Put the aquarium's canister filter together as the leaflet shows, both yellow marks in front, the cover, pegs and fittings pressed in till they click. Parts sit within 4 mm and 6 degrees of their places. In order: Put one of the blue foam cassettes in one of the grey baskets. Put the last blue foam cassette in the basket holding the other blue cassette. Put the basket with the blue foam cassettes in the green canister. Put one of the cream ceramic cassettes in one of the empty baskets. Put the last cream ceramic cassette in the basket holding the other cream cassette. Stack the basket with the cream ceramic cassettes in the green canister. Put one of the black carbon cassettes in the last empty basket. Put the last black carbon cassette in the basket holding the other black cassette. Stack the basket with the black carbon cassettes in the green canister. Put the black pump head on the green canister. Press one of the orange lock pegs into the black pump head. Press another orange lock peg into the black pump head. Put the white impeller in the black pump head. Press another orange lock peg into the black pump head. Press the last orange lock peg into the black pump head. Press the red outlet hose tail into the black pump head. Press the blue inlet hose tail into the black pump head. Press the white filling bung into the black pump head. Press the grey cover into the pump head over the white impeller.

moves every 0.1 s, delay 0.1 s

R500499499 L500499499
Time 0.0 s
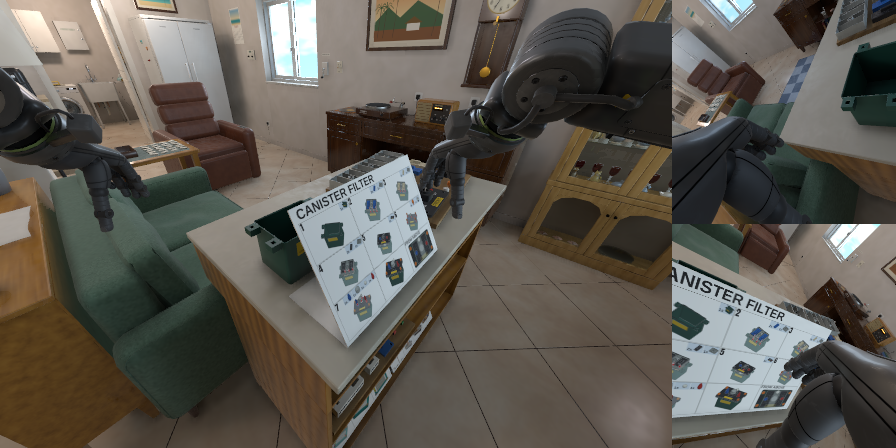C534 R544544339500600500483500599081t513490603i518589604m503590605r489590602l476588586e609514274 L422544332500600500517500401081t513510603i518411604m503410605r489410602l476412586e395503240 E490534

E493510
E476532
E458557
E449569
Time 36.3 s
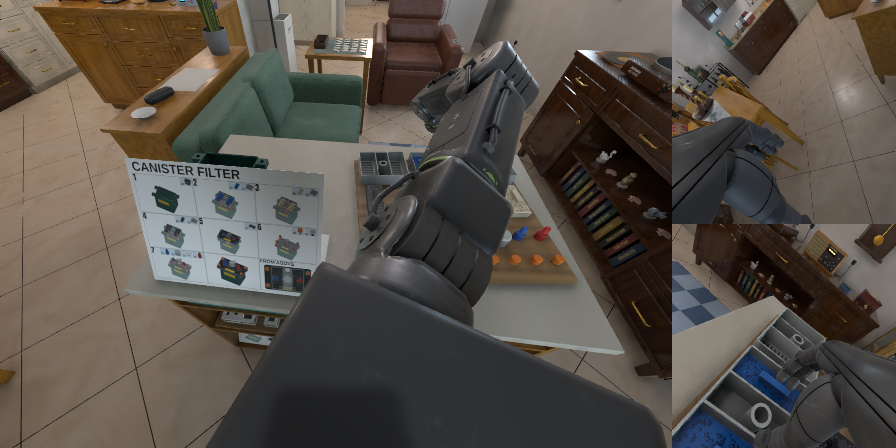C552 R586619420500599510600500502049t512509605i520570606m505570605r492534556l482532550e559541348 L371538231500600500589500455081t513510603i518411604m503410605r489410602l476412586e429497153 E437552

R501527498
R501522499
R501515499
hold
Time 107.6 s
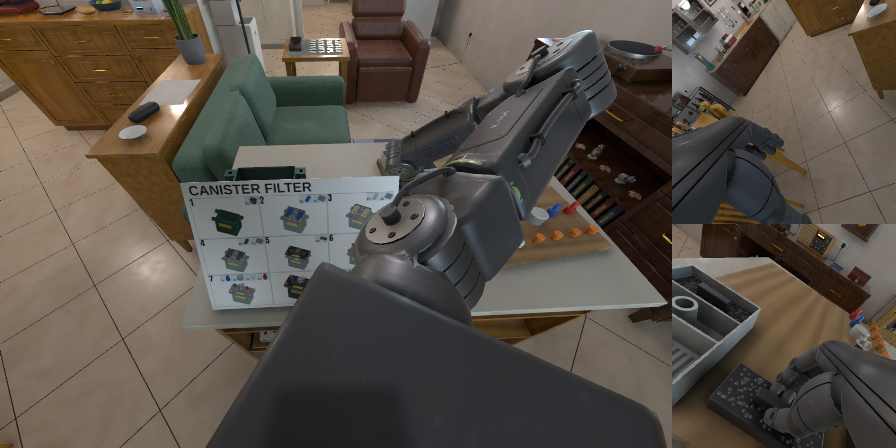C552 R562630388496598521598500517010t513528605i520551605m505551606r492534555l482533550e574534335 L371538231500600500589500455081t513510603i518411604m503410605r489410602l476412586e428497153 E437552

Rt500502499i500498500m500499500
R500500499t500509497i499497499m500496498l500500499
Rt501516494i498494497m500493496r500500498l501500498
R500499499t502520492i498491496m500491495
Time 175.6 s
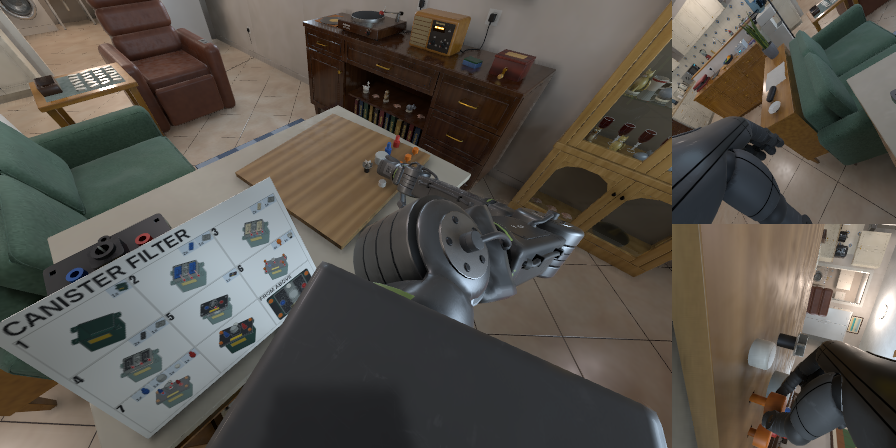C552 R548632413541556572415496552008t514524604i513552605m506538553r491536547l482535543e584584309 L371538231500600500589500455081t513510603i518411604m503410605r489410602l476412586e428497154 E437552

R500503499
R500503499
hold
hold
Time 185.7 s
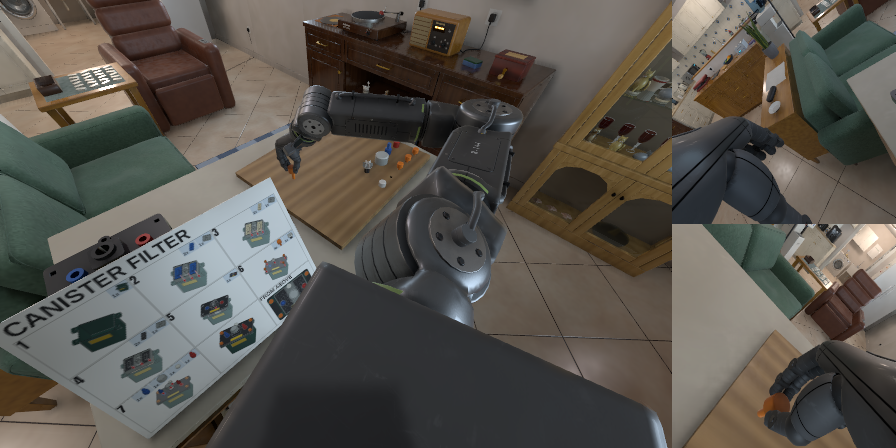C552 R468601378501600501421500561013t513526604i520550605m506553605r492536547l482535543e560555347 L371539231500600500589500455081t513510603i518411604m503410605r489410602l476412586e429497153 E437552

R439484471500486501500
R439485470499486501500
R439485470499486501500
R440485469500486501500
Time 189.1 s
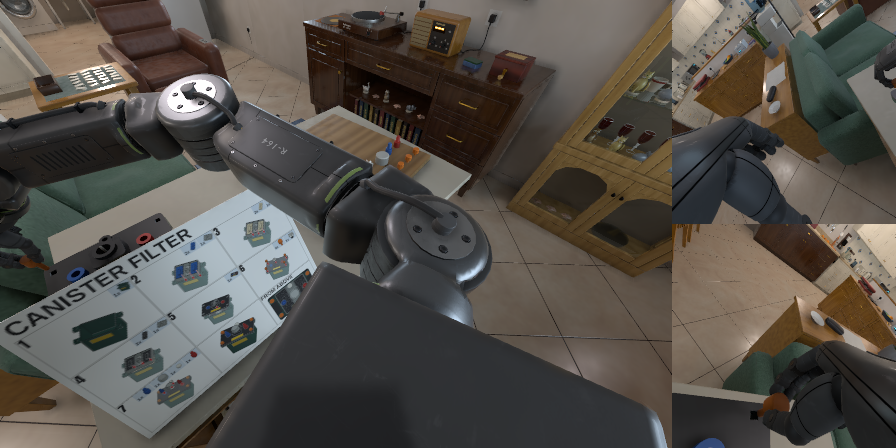C552 R366593307500600500403500477014t514525604i520550605m506552605r492536547l482535543e461542328 L372539230500600500589500455081t513510603i518411604m503410605r489410602l476412586e430497153 E437552

hold
R500501500500500501500
R500504500499500502500
R500506500
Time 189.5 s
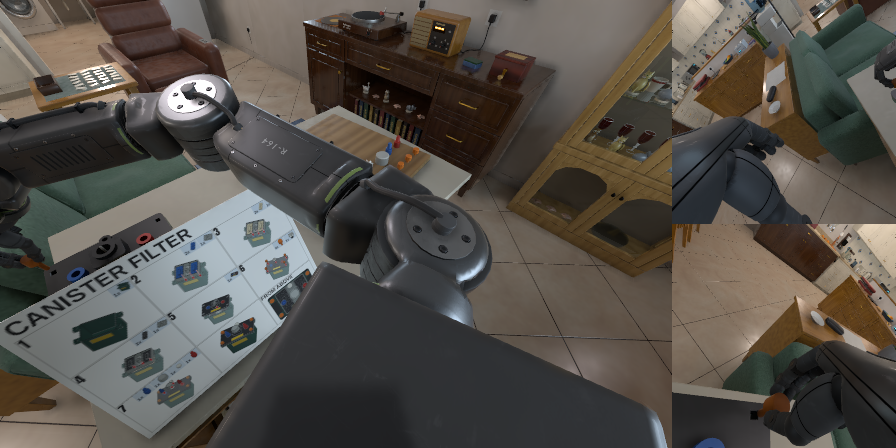C552 R366594307500600500403500477014t513525604i520550605m506552605r492536547l482535543e461543328 L372539230500600500589500455081t513510603i518411604m503410605r489410602l476412586e430497153 E437552

R501506500
R501505500
R502504499
R502503499
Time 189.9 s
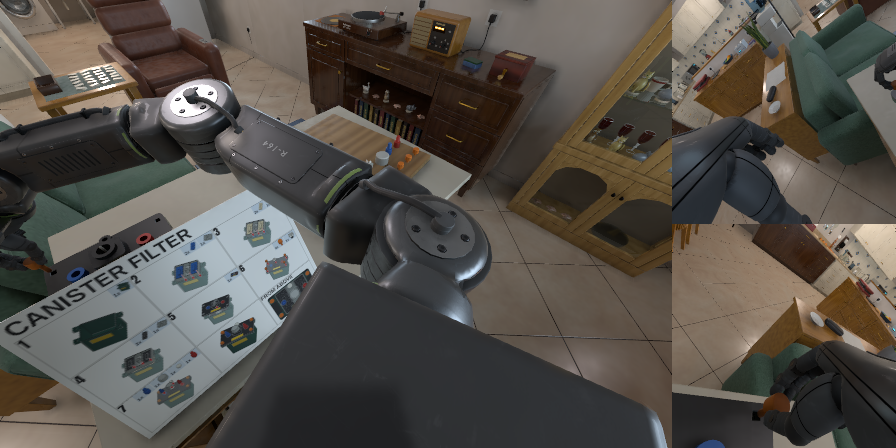C552 R365596307498600499403498477014t513525604i520550605m506552605r492536547l482535543e461544328 L372539230500600500589500455081t513510603i518411604m503410605r489410602l476412586e430497153 E437552

R502502500
R502502500
R501503500
R501504500
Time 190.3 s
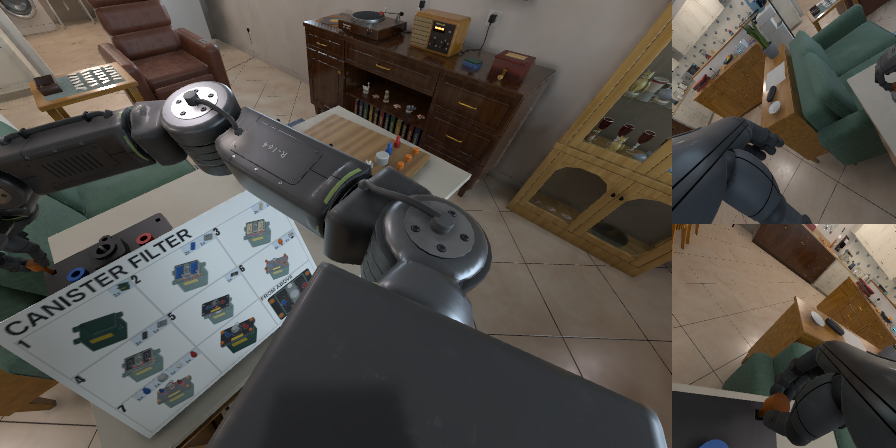C552 R365597307498600499403498477014t513525604i520550605m506552605r492536547l482535543e461545328 L372539230500600500589500455081t513510603i518411604m503410605r489410602l476412586e430497153 E437552

R501504500
R502503500
hold
hold
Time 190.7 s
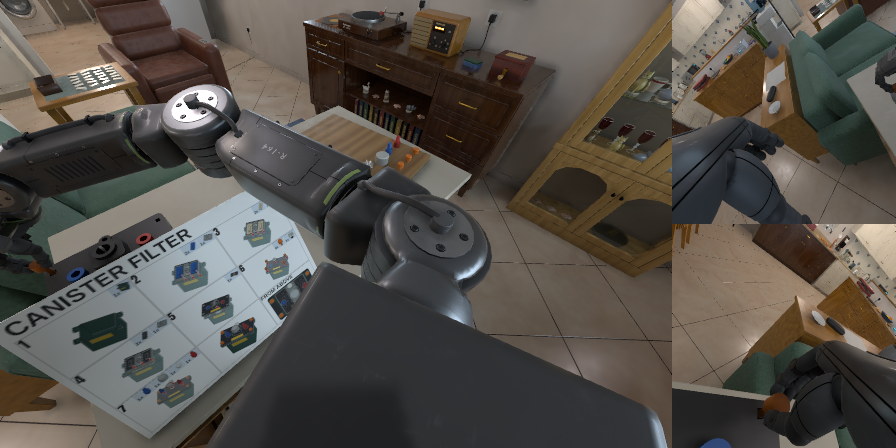C552 R365598307498600499403498477014t513525604i520550605m506552605r492536547l482535543e461545328 L372539230500600500589500455081t513510603i518411604m503410605r489410602l476412586e430497153 E437552

hold
R502503500
R502507500
R502510500
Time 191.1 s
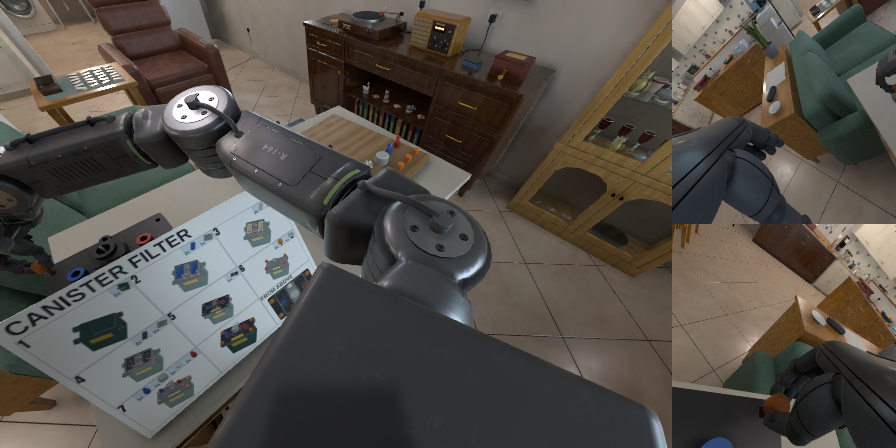C552 R365599307498600499403498477014t513525604i520550605m506552605r492536547l482535543e461546328 L372539230500600500589500455081t513510603i518411604m503410605r489410602l476412586e430497153 E437552

R501512500
R501513500
R501513500
R501515500
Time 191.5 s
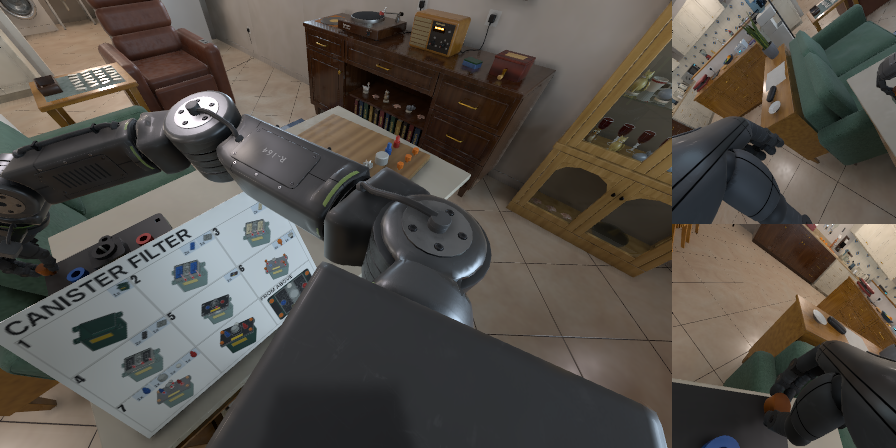C552 R365602307498600499403498477013t513525604i520550605m506552604r492536547l482535543e460548328 L371539231500600500589500455081t513510603i518411604m503410605r489410602l476412586e429497154 E437552

R501517501
R501515501
R501510501
R502503500
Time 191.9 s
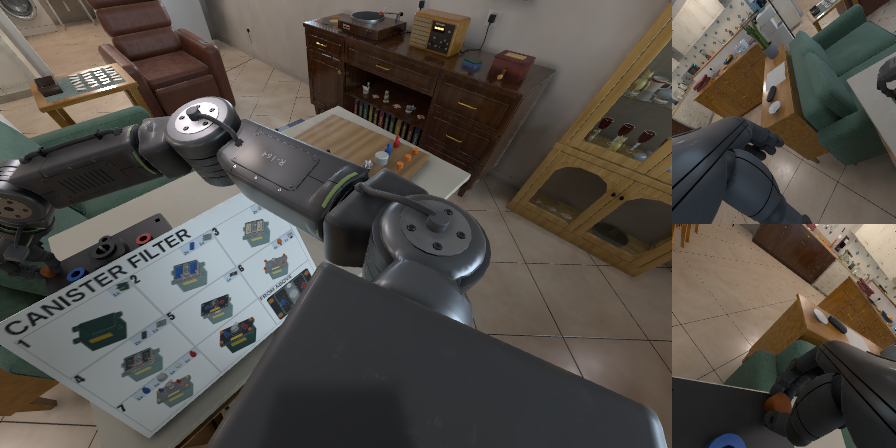C552 R364604307498600499403498477013t512525604i520549605m506552604r492536547l482535543e460549328 L371539231500600500589500455081t513510603i518411604m503410605r489410602l476412586e429497154 E437552

R501498500
R501497500
hold
hold
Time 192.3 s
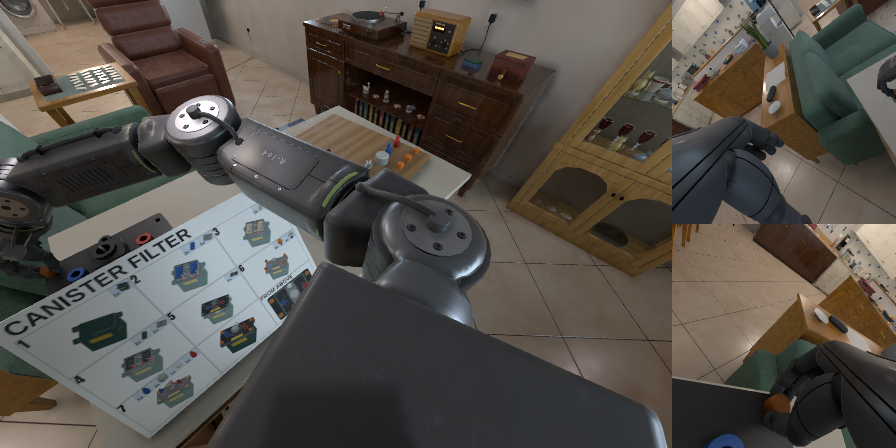C552 R365603307499600499403498477014t513525604i520550605m506552604r492536547l482535543e461548328 L371539231500600500589500455081t513510603i518411604m503410605r489410602l476412586e429497153 E437552

hold
R502497500t502517494i499492497m499492497
R502496500t500503499i500499499m500498499
R502489500t500499500i500501500m500501500
R503481501t500499500i499501500m500501500e500489500
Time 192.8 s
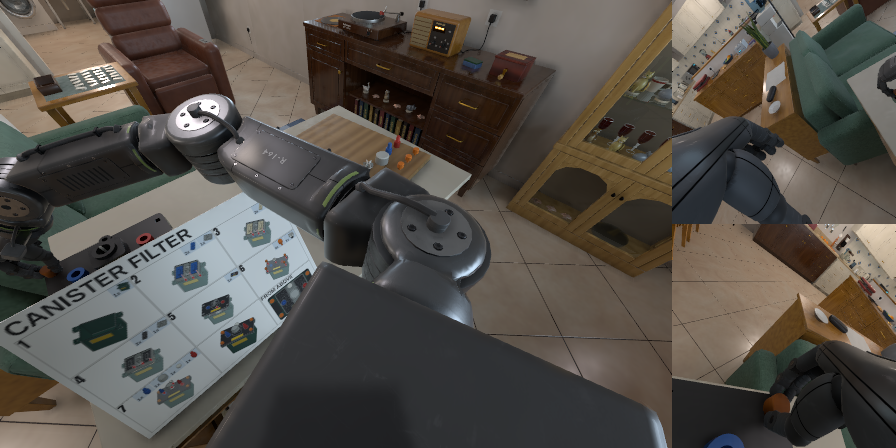C552 R365603307499600499403498477016t513524604i520551605m505553605r492536547l482535543e461548328 L372539230500600500589500455081t513510603i518411604m503410605r489410602l476412586e430497153 E437552

R509471504500503500500t500499500i499502500m500502500
R518466510500507500500t500497500i500504500m500503500r500500501l500500501
R532469519500510500500t500494500i500509500m500507500l500500502
R546476528500512500500i500508500r500498505l500499502
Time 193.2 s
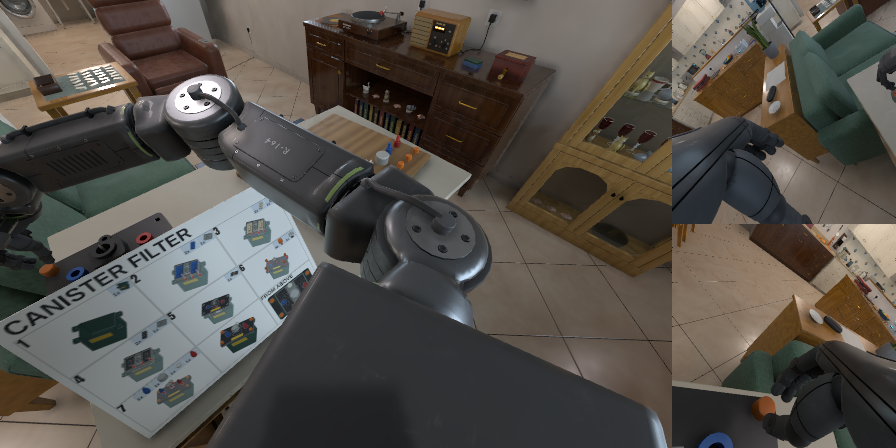C552 R369593309498600500402498482021t513522604i520554605m505556605r492536548l482535543e466539333 L372538230500600500589500455081t513510603i518411604m503410605r489410602l476412586e430497153 E437552

R555484533500513499500i500506500m500505500r500499503l501498504e547476537
R559489536500513499500r500497504l500499503e551480535
R560492536499513499500r500498503e554485532
R560494536499513499500l500500501
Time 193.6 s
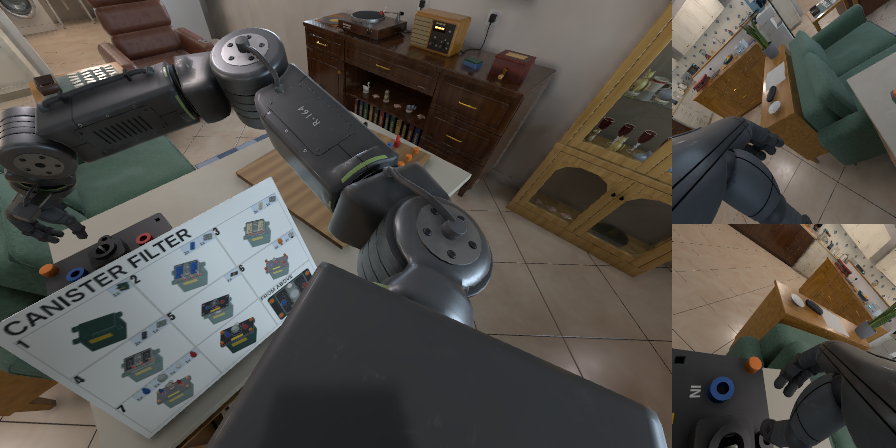C552 R386588320498600500400498497032t513517604i520561605m505561605r492533552l482533547e483532345 L372538230500600500589500454081t513510603i518411604m503410605r489410602l476412586e430497153 E437552

R560495535500513499500l500500501
R560497535500513499500r500501502l501499503
R561499535500513498500
R560501536500513498500l500500501e559507515
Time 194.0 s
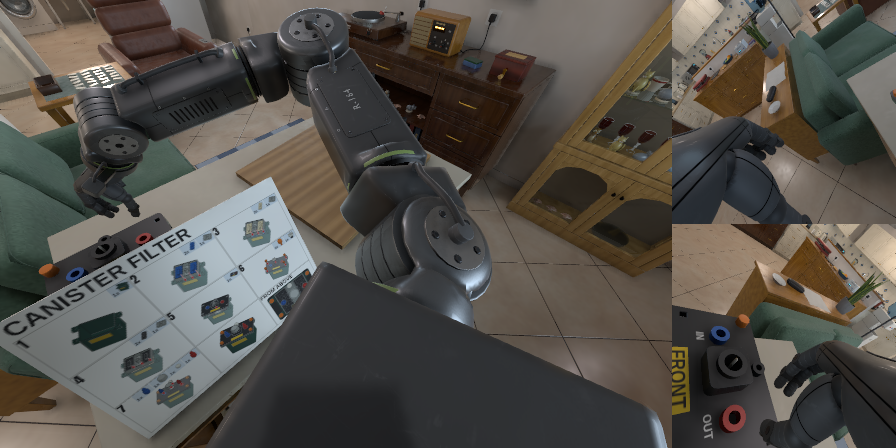C552 R406586332497600500401497512032t513517604i520561605m505562605r492533555l482533549e504532354 L372538230500600500589500454081t513510603i518411604m503410605r489410602l476412586e429497153 E437552

R560502536500513499500e559510511
R560504535500513499500e559513507
R559506535500513499500
R559508535500513499500
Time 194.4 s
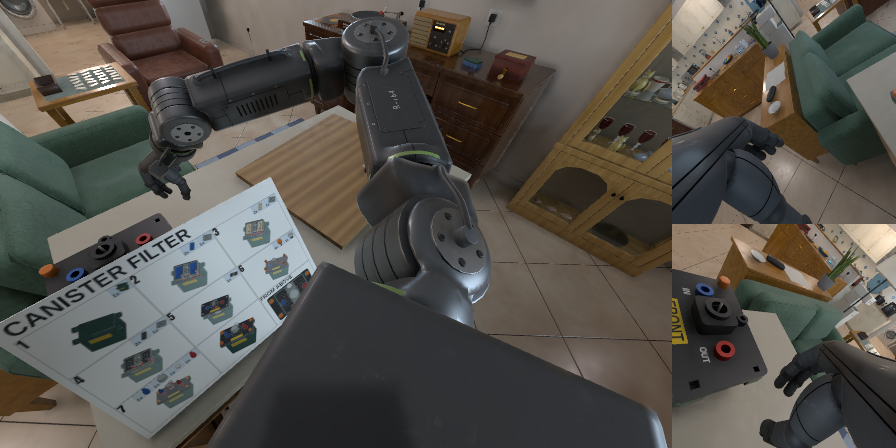C552 R426587344498600500404498527032t513517604i520561605m505562605r492533555l482533550e525536357 L371538230500600500589500454081t513510603i518411604m503410605r489410602l476412586e429497153 E437552

R559509536500514499500
R559510535500514499500
R559511535500514498500
R559512535500513498500
